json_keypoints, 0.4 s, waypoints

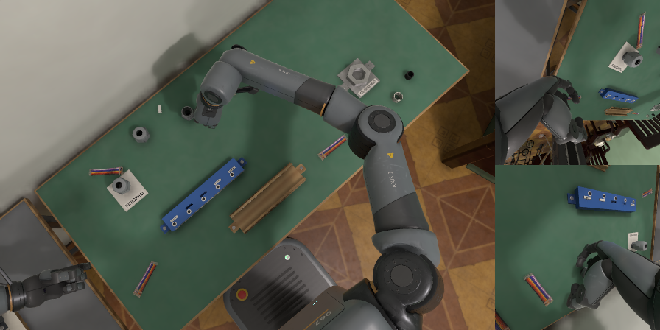R 665 -193 67, 60 -24 -77, -46 68 -57, 20, tips 17 21 107, 26 72 109, 6 44 75, -13 40 66. L 490 300 135, -40 -92 -1, 1 -2 100, 16, tips 17 -24 107, 26 -68 109, 6 -44 75, -13 -41 66. Camera 317 -59 1057, 14 -11 -98, -62 -78 -1
{"right": {"points": [593.4, -164.2, 159.1, 674.3, -206.3, 78.5, 655.8, -178.8, 55.6], "thumb": [17.2, 21.1, 107.3], "index": [26.2, 71.7, 108.7], "middle": [5.6, 43.9, 74.5], "ring": [-13.1, 40.3, 66.5]}, "left": {"points": [538.4, 410.1, 136.2, 490.6, 299.9, 152.8, 490.1, 300.5, 117.0], "thumb": [16.8, -23.8, 107.5], "index": [25.9, -68.3, 109.3], "middle": [5.6, -43.8, 74.9], "ring": [-13.1, -40.7, 66.5]}}

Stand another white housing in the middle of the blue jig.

{"right": {"points": [634.3, -213.1, 151.5, 701.7, -272.4, 69.4, 702.7, -235.3, 53.4], "thumb": [17.3, 20.7, 107.1], "index": [26.0, 72.0, 108.5], "middle": [5.6, 44.0, 74.2], "ring": [-13.2, 40.3, 66.6]}, "left": {"points": [538.3, 410.3, 136.2, 490.4, 300.1, 153.0, 490.0, 300.7, 116.8], "thumb": [17.2, -23.0, 108.4], "index": [25.9, -68.2, 108.5], "middle": [5.6, -43.9, 74.2], "ring": [-13.3, -39.9, 65.6]}}
